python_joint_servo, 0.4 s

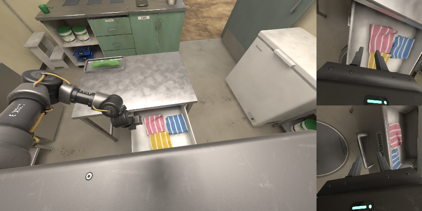R joints -27 25 -82 110 63 -21 -79, 120 -79 781, 65 28 -71, 73 3 68, 44. L joints 74 20 -121 116 -46 -41 -4, 386 92 851, 21 -23 -95, 3 -97 24, 34. Torso joints 856. Base. Head -7 60. Camera 116 -8 1535, 49 -6 -87, -12 -99 0
right.servo_j([-0.463, 0.428, -1.434, 1.913, 1.107, -0.370, -1.387])
right.gripper.move(0.044)
left.servo_j([1.285, 0.347, -2.113, 2.023, -0.796, -0.722, -0.064])
left.gripper.move(0.034)
torso.move(0.856)
base.move(0.000, 0.000, 0.000)
head.move(-0.122, 1.050)

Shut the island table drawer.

right.servo_j([-0.456, 0.414, -1.429, 1.860, 1.090, -0.359, -1.345])
left.servo_j([1.313, 0.354, -2.114, 2.053, -0.839, -0.714, -0.021])
left.gripper.move(0.039)
